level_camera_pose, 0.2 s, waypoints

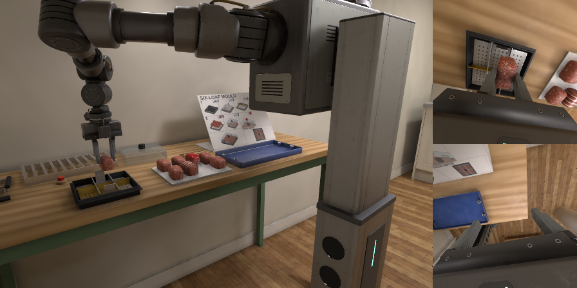R 424 73 1371, 0 100 0, 80 0 60, 110. L -368 255 819, 0 100 0, 82 0 57, 36. Base. Camera 1237, 0 25 97, 100 2 0
R606518593500600500580500560110 L408564455500600500582500557036 B500500500

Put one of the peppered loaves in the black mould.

L404566453499600500583500556035
